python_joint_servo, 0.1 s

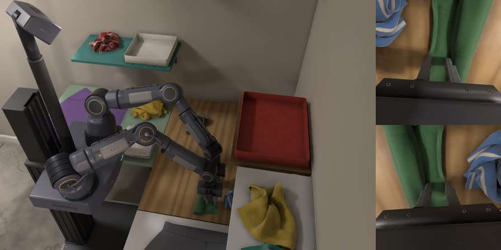R joints -37 96 -58 54 -128 -53 90, 611 -14 765, 8 -1 -100, 100 -5 8, 27. L joints 3 78 17 61 -52 49 -57, 613 101 765, 7 -1 -100, -100 6 -7, 27. Torso joints 569. Base. Camera 681 -927 2154, -13 70 -70, 99 16 -2
right.servo_j([-0.650, 1.678, -1.017, 0.949, -2.229, -0.923, 1.571])
right.gripper.move(0.027)
left.servo_j([0.060, 1.367, 0.299, 1.072, -0.906, 0.855, -0.987])
left.gripper.move(0.027)
torso.move(0.569)
base.move(0.000, 0.000, 0.000)

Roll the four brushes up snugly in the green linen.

right.servo_j([-0.641, 1.683, -1.019, 0.934, -2.230, -0.930, 1.579])
right.gripper.move(0.029)
left.servo_j([0.058, 1.373, 0.297, 1.064, -0.909, 0.852, -0.987])
left.gripper.move(0.029)
